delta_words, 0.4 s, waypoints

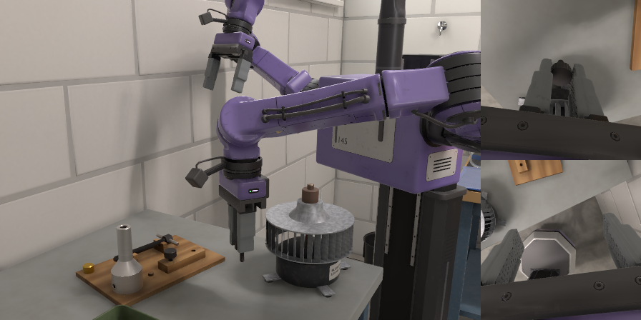R -42 87 1071, -25 94 -23, -68 0 74, 94. L 1 330 725, 0 100 0, -40 0 92, 23. Camera 440, 0 24 97, 100 0 0

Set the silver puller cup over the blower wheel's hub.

R right 13 near 58 ccw 8 L right 57 near 49 ccw 7 close 23
